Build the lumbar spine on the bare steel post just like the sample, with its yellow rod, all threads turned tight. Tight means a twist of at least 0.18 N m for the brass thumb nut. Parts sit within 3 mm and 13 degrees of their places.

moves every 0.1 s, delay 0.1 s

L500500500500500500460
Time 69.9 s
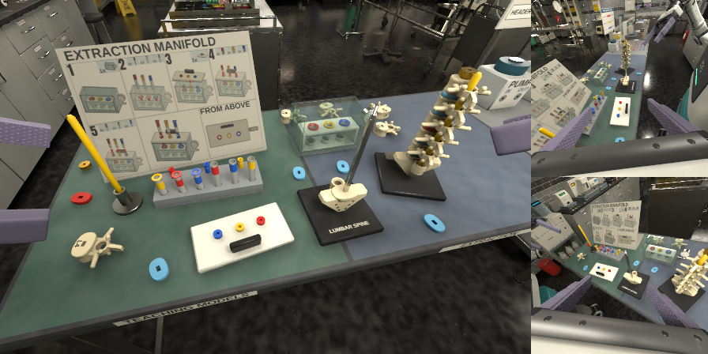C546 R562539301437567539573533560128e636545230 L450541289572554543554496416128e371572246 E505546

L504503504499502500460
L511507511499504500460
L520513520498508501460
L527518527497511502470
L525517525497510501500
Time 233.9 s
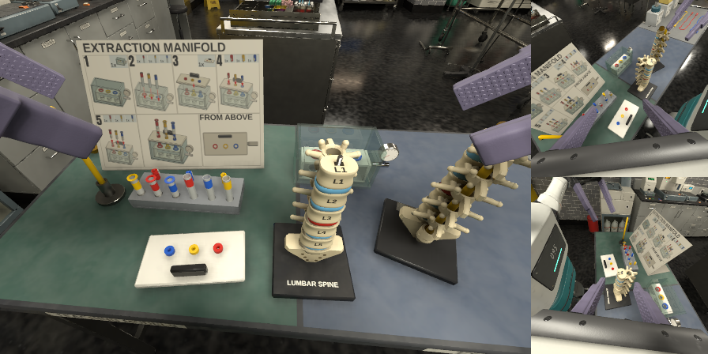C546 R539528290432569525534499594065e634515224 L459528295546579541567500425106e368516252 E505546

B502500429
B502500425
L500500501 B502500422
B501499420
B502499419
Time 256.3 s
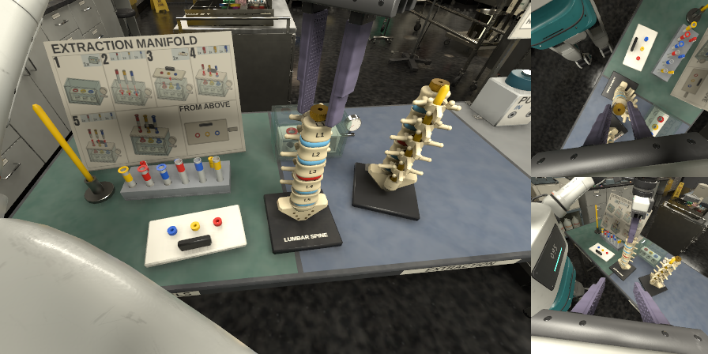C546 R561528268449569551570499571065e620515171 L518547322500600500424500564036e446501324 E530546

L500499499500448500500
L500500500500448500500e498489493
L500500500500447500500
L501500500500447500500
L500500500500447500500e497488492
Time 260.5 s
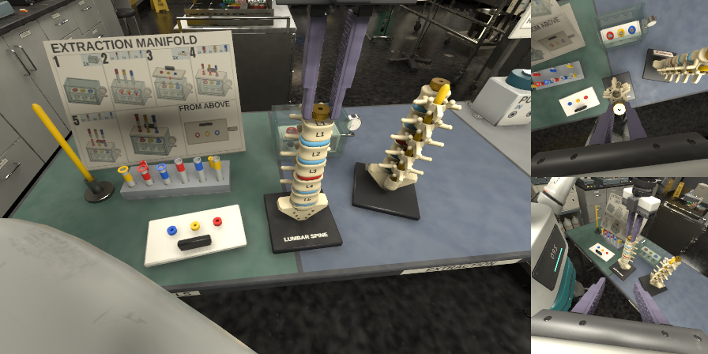C546 R561527268449569551570499571065e620515171 L518546322500600500600500491025e444485312 E530546

L500501500500552500500e501511509
L500502500500553500500
L500502500500553500500
L501502500500553501500
L501502500500553500500e503510507
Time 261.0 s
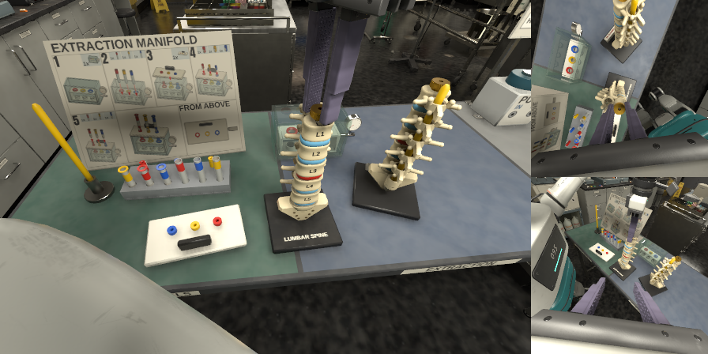C546 R561527268449569551570499571065e620515171 L518546322500600500546500411025e444492318 E530546

L501502500500553500500
L501502500500552500500
L501502500500552500500
L501502500500553500500e502510506
L501502500499553500500
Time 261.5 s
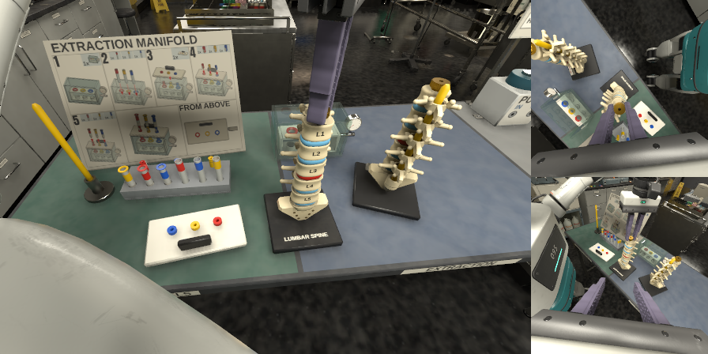C546 R561527268449569551570499571065e620515171 L518546322500600500450500413025e445498322 E530546

L501502500500553500500e501501501
L500502500500553500500
L500502499500553500500e500498499
L500502499500553501500e500499499
L500502499500553500500e501500500
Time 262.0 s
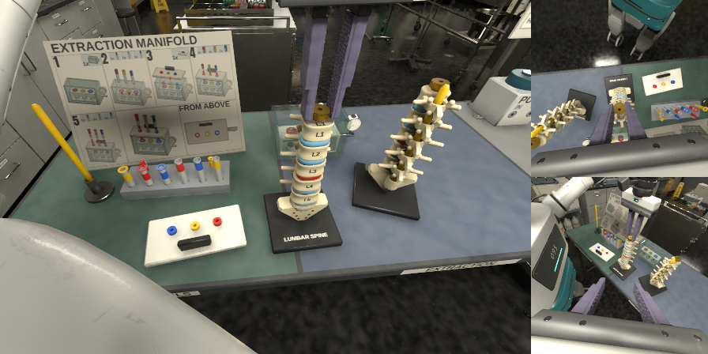C546 R561528268449569551570500571065e620515171 L518546322500600500400500495025e446500323 E530546

L500502500499553500500e501500500
L500502500500553501500
L500502500500553501500e501499500
L500502500500553500500
L500502500500552500500e501505503
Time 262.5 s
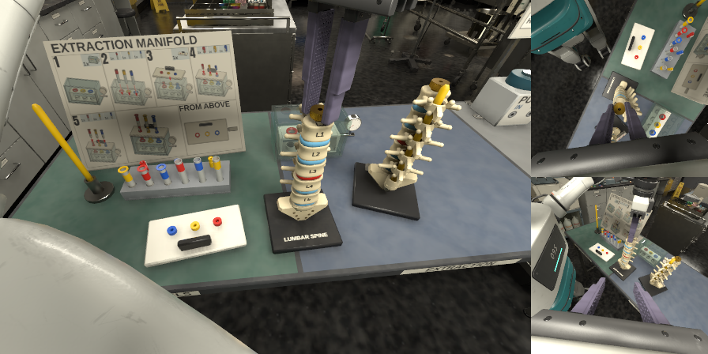C546 R561528268449569551570499571065e620515171 L518546322500600500435500576025e446500323 E530546

L500502500500541500500
L500502500500520500500
hold
hold
L500502500500500501511
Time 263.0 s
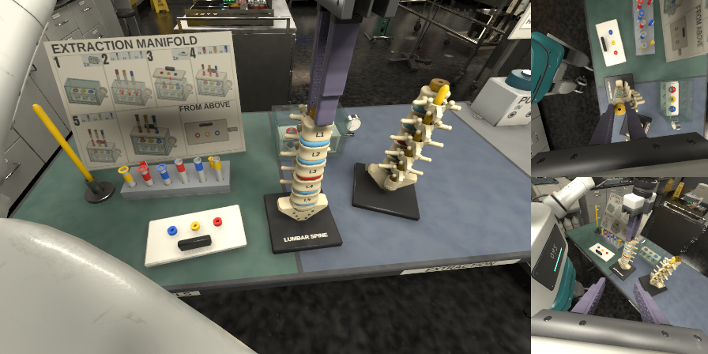C546 R561528268449569551570499571065e620515171 L518547322500600500486500599025e447502324 E530546

hold
hold
L500502500500499500500
hold
hold
hold
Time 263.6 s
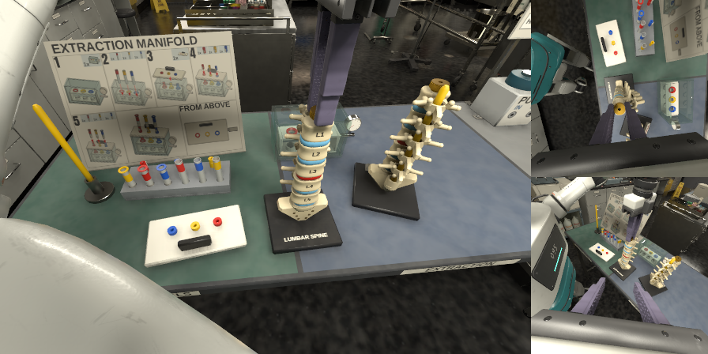C546 R561528268449569551570499571065e620515171 L518547322500600500486500599034e447502324 E530546

hold
L500500499500496500500
L500499500500478500500
L500499500500458500500
L500499500500449500500e496488493
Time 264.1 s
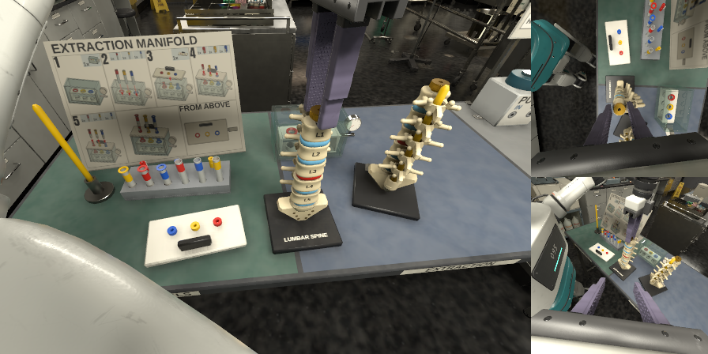C546 R561528268449569551570500571065e620515171 L518547322500600500464500593036e447502324 E530546

L500499500500448500500
L500498500500447500500
L500500500500447500500e497489493
L500500500500448500500
L500500500500448500500
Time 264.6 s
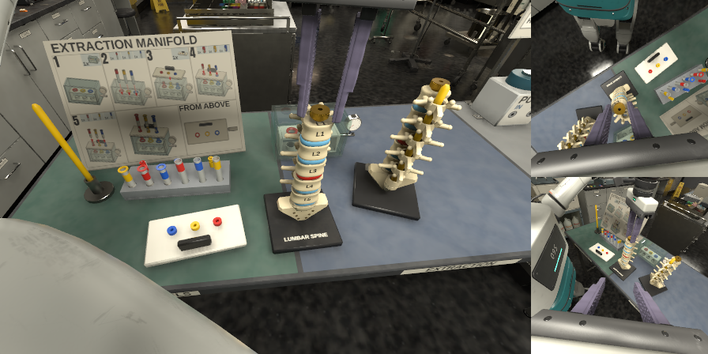C546 R561527268449569551570500571065e620515171 L518547322500600500402500520036e445496320 E530546

L500500500500447500500e497488492
L500500500500448500500
L500500500500448500500
L500500500500447500500e498488490
L501500500500447500500
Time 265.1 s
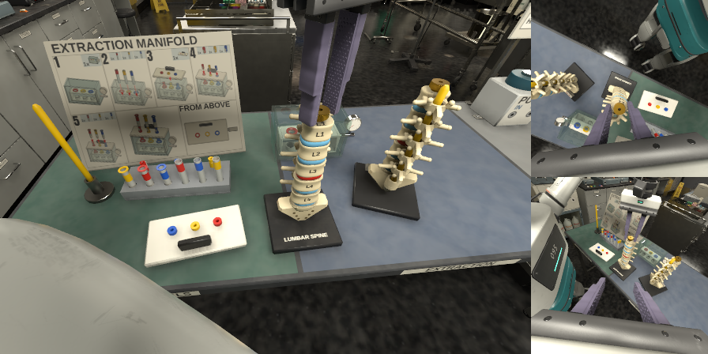C546 R561528268449569551570499571065e620515171 L518547322500600499430499429036e444490316 E530546

L500500500501448500500
L500500500501448500500e499487488
L500500500500448500500
L500499500500448500500e501486486
L500500500500448500500
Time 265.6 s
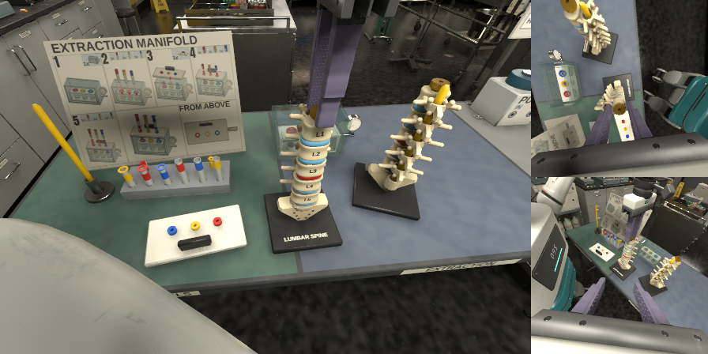C546 R561528268449569551570500571065e620515171 L518547322500600500522500402036e444483310 E530546

L500500500500447500500e501491490
L500500500501447500500e500496495
L500500500501448500500e499499499
L500500500500448500500e499500500
L500500500500448500500e500500500
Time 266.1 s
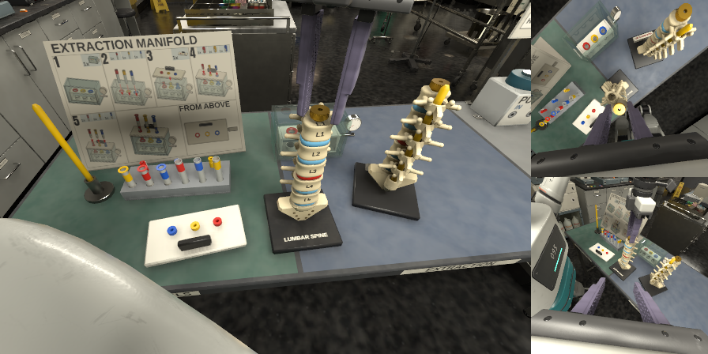C546 R561528268449569551570500571065e620515171 L518547322500600500594500465036e445479306 E530546

L500500500500448500500e500500499
L500500500500447500500e500500499
L500500500500447500500e500500500
L500500500500448500500e501500500
L500500500500451500500
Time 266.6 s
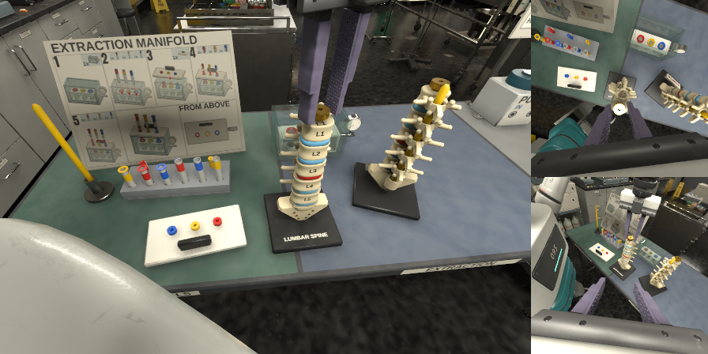C546 R561527268449569551570500571065e620515171 L518546322500600500580500560036e445479306 E530546

L500500500500469500500
hold
hold
hold
L500500500500500500464
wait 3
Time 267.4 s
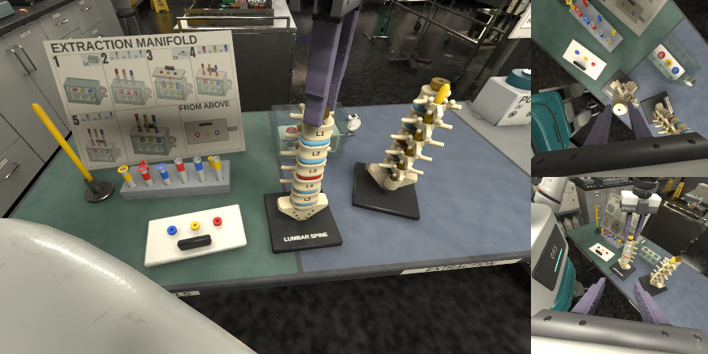C546 R561527268449569551570499571065e620515171 L518546322500600500553500585036e445477304 E530546

hold
hold
L500500500500512500500
L500500500500533500500
L500500500500548500500
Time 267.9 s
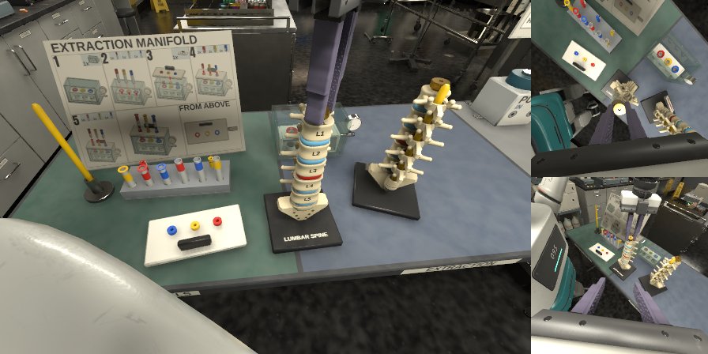C546 R561527268449569551570499571065e620515171 L518546322500600500559500581025e445478305 E530546

L500500500500552500500
L500500500500552500500
L500500500500552500500
L500500500500553500500e500511511
L500501500500553500500
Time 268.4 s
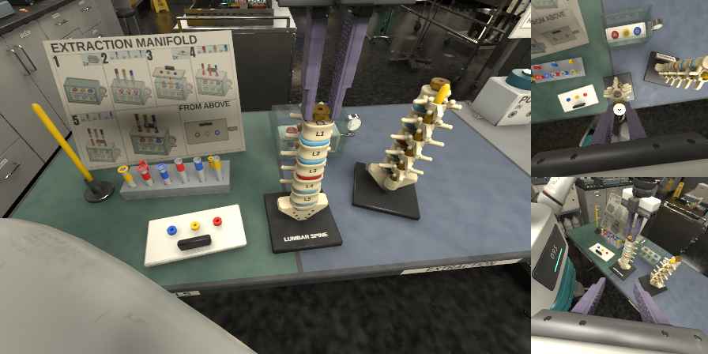C546 R561527268449569551570500571065e620515171 L518546322500600500600500499025e444485312 E530546

L500501500500552500500
L500502500500552500500
L500502500500552500500e502511508
L500502500500553500500
L500502500500553500500
